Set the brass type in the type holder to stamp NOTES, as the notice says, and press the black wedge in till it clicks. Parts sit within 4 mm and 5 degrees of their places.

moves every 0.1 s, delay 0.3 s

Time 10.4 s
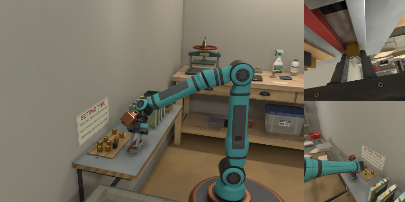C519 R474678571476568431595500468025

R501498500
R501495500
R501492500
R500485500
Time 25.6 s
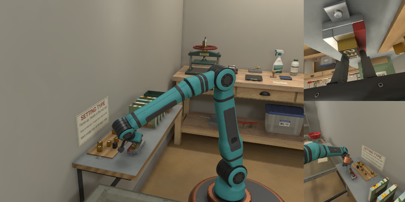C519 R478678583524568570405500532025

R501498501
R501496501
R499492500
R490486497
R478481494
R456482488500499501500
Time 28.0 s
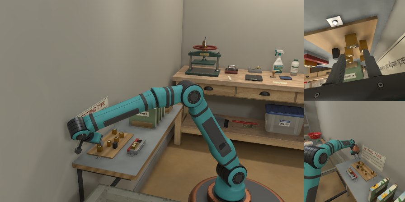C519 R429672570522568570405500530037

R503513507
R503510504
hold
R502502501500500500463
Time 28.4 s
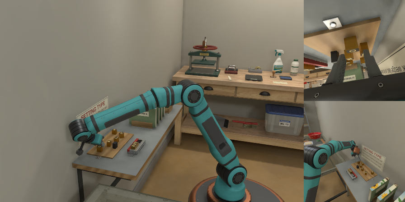C519 R430676573522568570405500531037

R501500501
hold
hold
R501497501
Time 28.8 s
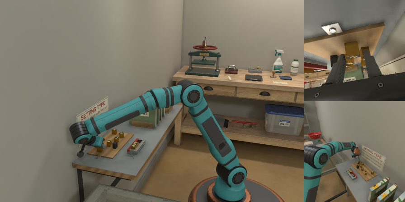C519 R431679574523568570405500530028

R501494501
R507486503
R518476505
R536472511
R557473517
R573481523
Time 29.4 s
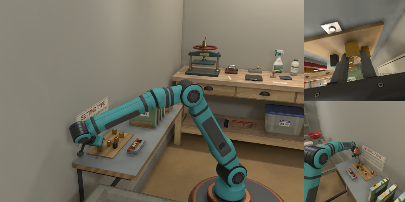C519 R431678574523568570405501531025

R582489526500501500500
R584496527
R582500526
R571502522499501500500
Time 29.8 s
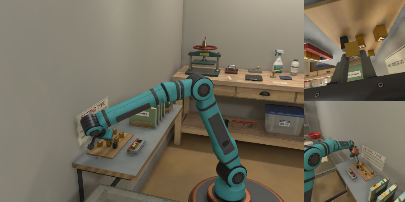C519 R446670578522568570405500530025

R553502516
R532502510
hold
R507499502
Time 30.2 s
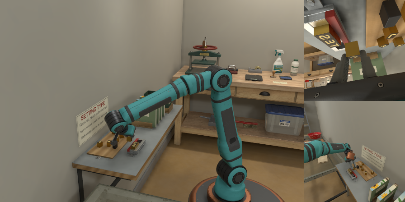C519 R472670587523568570405500531025

hold
hold
hold
R501500500501501500500
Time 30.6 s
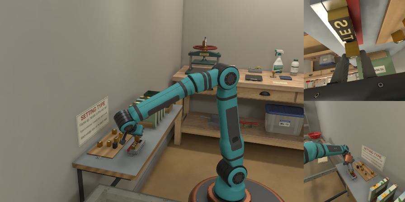C519 R480671589523568569405500531025

R501502500
R501507500
R501512500
R502515500
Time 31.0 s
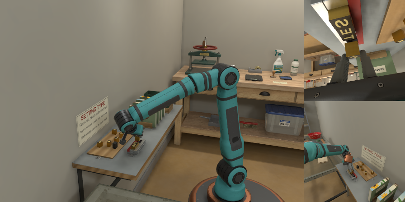C519 R480671589523568569405500532025

R502516500
R501513499
R500508498
R500503497
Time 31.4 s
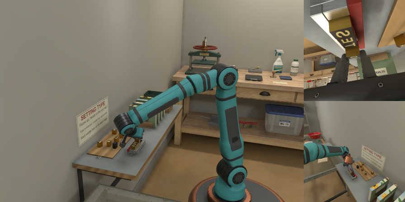C519 R480675589524568570405500532025

hold
R500499499
hold
R501499500
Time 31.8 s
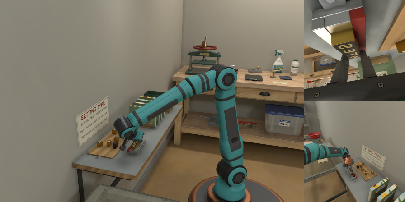C519 R480678588524568570405500532025

R501499500
hold
hold
R501499500500500500515
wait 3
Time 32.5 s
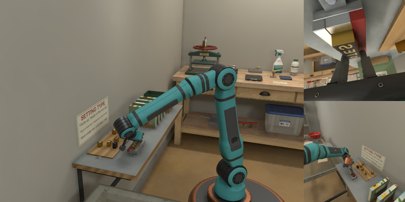C519 R480678588524568570405500532025

R501497501
R501494501
R497489505
R489483511500499500500
R475481524500498500500
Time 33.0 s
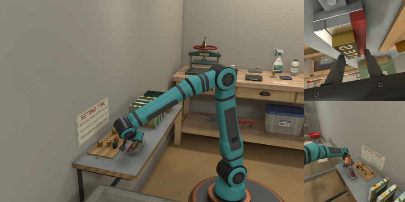C519 R480678588524568570405500532040

R459484538500497501500
R446489551500496501500
R440494557500495501500
R438497559500494500500
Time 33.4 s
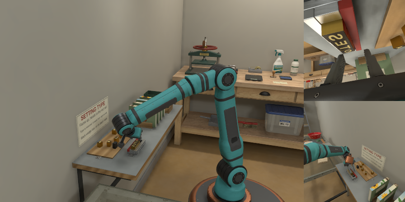C519 R477674590523568570405500532040

R439500558500494500500
R447501550500495501500
R461501537
R477499523
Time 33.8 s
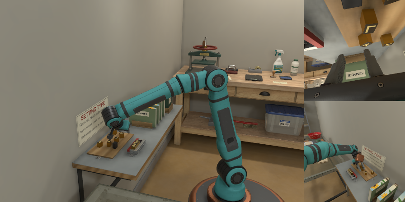C519 R458671607520568570404500527040

hold
hold
R500499502500499500500
hold
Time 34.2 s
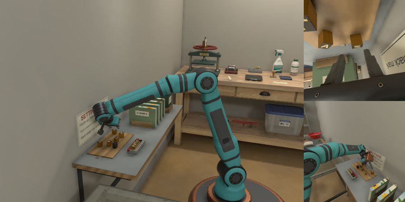C519 R445672620517569571403500524040

hold
R502502504
R502506507501499500500
R503511510
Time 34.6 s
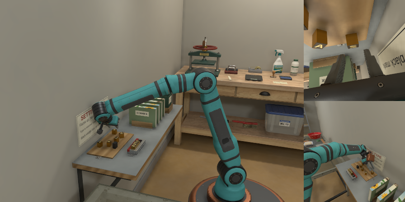C519 R443672622517569571403500523040

R503515511
R503515509500499500500
R502512506
R502507503
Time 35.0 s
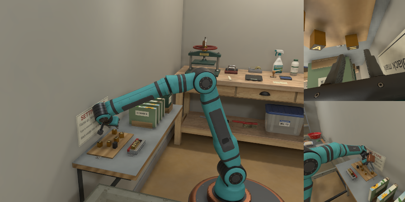C519 R443674624516568571402500522040

R501504502500500501461
R501501501
hold
hold
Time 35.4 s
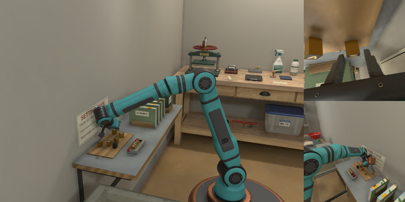C519 R443678626516568572402500521040

hold
R501495500
R503491499
R510481493
R520474485500501500500
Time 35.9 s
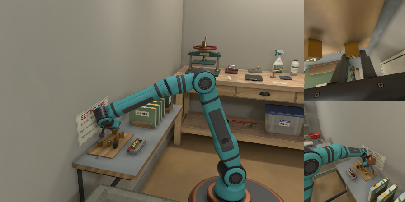C519 R443679626515568572402500521025

R536472470500503500500
R551477458500504500500
R561485449500505500500
R566493446500506499500
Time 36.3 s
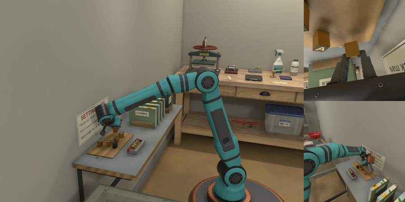C519 R447674623516568572402500522025

R566499445499506499500
R563502448499506499500
R550502460
R535502473499504500500
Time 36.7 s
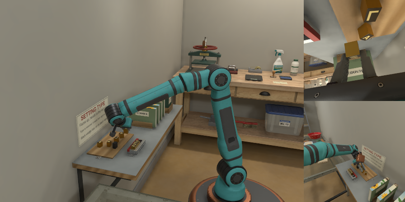C519 R465669607519568571404499527025

R519501486
hold
hold
hold
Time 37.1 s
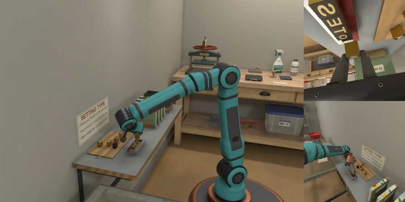C519 R481670594522568570405499531025

hold
R501500501
R501502501
R501507501
R501512501
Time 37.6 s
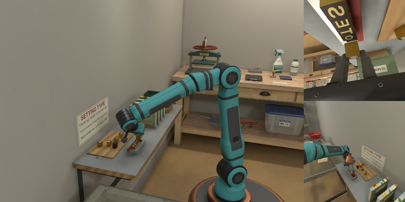C519 R482670593523568569405500532025

R501516501
R501516501
R501513499
R500509498
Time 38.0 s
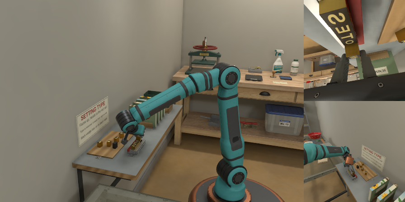C519 R482673593523568569405500532025

R500504497
hold
hold
R501499499
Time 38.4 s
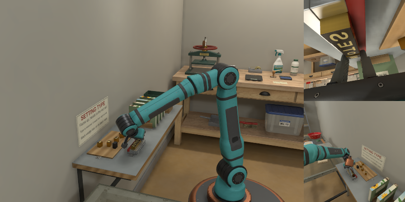C519 R482678593523568569405500532025

hold
hold
R501499500500500501512
hold
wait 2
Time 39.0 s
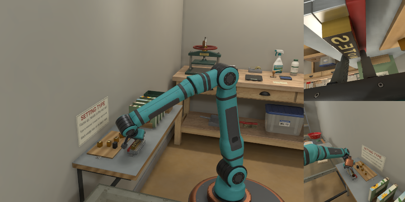C519 R481678592523568569405500532025

R501497501500499500500
R501494501
R496488499500493500500
R489481495500482500500
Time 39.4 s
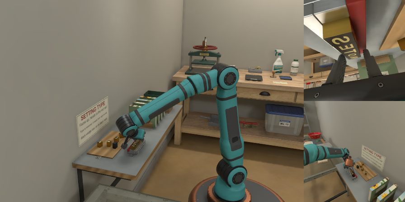C519 R481678592523568569405499532037

R479480491500466500500
R468483486500450500500
R460489483500438500500
R455493480500431501500
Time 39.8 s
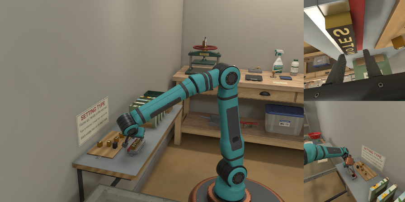C519 R479674591515568571402499521037

R455496479500429501500
R455498478500429501500
R462498481500437502500
R471497485500452502500
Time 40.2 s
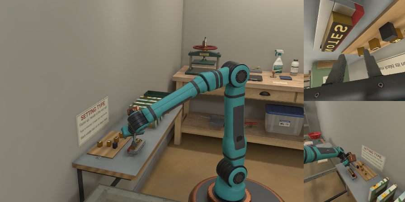C519 R466671586468569565410500456037

R482496490500469502500
R491497495500483502500
hold
hold
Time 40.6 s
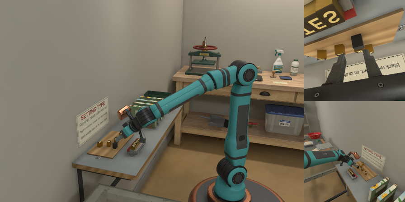C519 R454671581435569533455500411037

hold
hold
R498503501
R495507503499500500500
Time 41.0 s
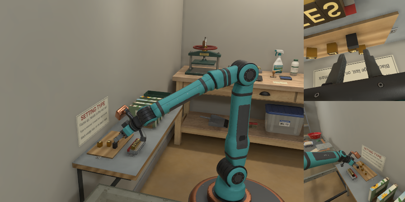C519 R452671580431568526464500407037

R492513504
R491517504
R493517503500499500500
R496513503
R499508502
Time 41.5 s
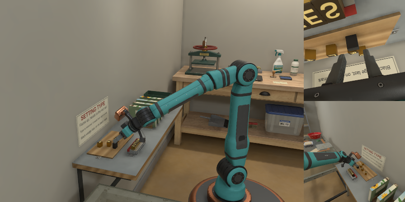C519 R451673580431568526464499407037

R500504501500500500463
hold
hold
hold
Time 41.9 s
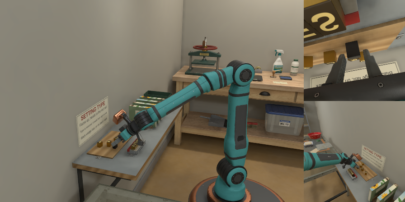C519 R448678581431568525465499406037

hold
R501499501
hold
hold
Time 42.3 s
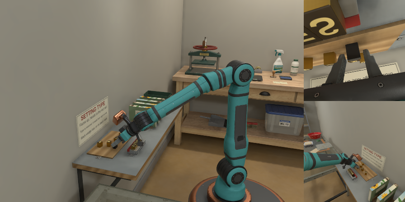C519 R448679581431568525465499406037

hold
R501495501
R502490501500499500500
R505481502500495500500
R509474503500490500500
R513472505500484500500
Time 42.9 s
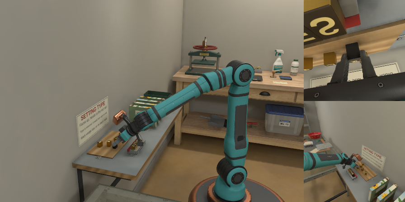C519 R448679581431568525465499406024

R516474505500481500500
R517478506500479500500
R517481506499479500500
R516484507499479501500
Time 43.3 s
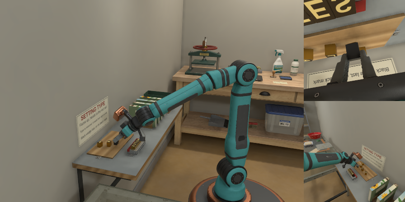C519 R450674582430569521471500404024

R515486507500479501500
R515487506500479501500
R516488506500479501500
R516490506500478500500
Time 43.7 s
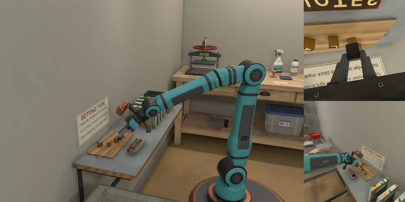C519 R455667584428569504494499400024

R518491506500476501500
R520493507500472500500
R525495508500467501500
R529496510499460501500
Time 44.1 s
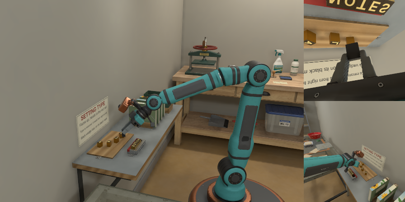C519 R460664586429569487517499401024

R535501512499452501500
R539506514499446500500
R538514514499448500500
R533519513499456500500
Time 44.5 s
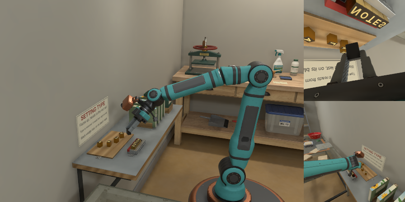C519 R468662589438569462552500414024

R523520508499471500500
R513516504500484499500
hold
hold
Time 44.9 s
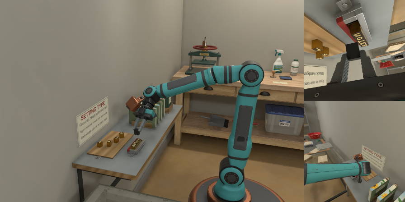C519 R479666593467568435589500455024

R501501500
hold
hold
hold
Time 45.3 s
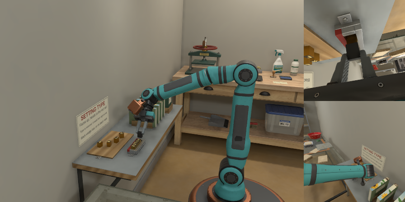C519 R482670594477568431595499467024

hold
R500501499
R499504498499499500500
R499507498
R500509498
R501511499
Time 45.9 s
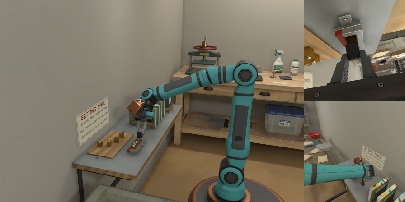C519 R482670594477569431595499468024

R501512499
R501513499
R501513500
R501513500
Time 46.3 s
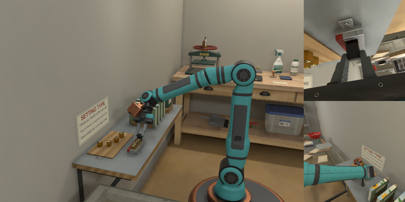C519 R482674593478568430595499469024

R501512500
R500512499
R500513499501500500500
hold
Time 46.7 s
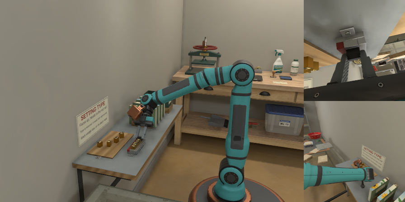C519 R482678594477568430595499469024

R500513499
hold
hold
hold
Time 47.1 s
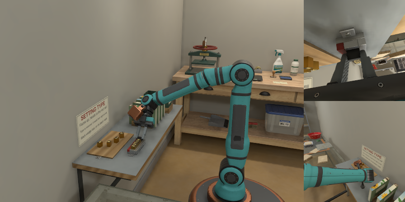C519 R482678594477566429595500468024

hold
R500507499
R501502499
R501499500
R501496500
hold
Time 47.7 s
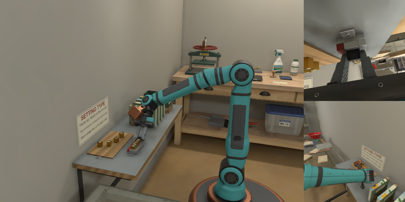C519 R482678594476566429595499468024

R501495500
hold
hold
R501497501501500500512
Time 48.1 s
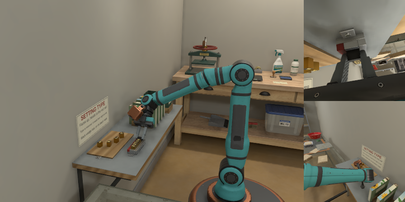C519 R482678594477567430595499468024

hold
R501495500
R501491500
R506479499500504500500
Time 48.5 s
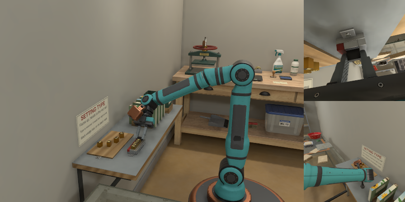C519 R482678594477568430595499468034

R513466499500510500540
R522457498499518501540
R528455498499524501540
R532464498499527501534
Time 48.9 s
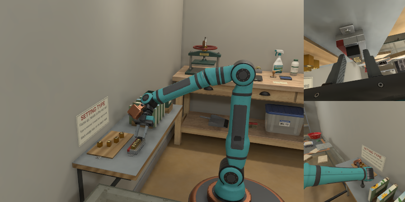C519 R482675594476568431594499467036

R532476498499527501500
R527487498500523501500
R519494499500517501500
R511498500
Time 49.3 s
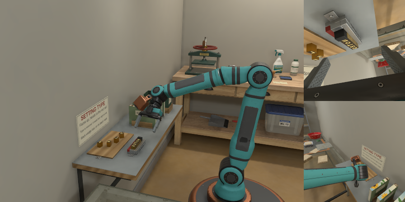C519 R490662593461567437584499446110

hold
hold
hold
hold
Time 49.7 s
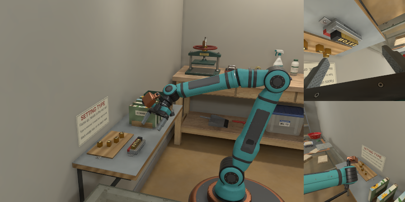C519 R497659593448567447571500429110

hold
hold
hold
hold
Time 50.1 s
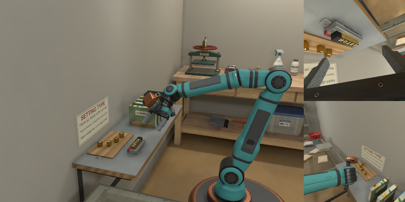C519 R497659593447567448570500429110

hold
hold
hold
hold
